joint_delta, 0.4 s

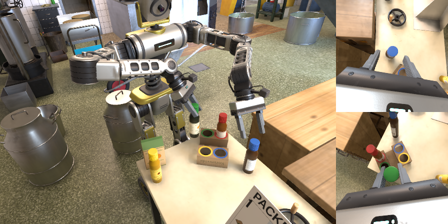R joints 109 45 -111 132 -119 61 72, 421 -91 203, 52 25 -82, 43 -90 0, 32. L joints 86 11 -88 68 -116 61 41, 629 -18 182, 53 -21 -82, -38 -93 0, 64. Torso joints 475. Base. Camera 898 -568 696, -66 47 -59, 61 79 -7

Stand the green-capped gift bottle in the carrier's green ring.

R475363528413510510539468 L500500500501500500501500 B500500500
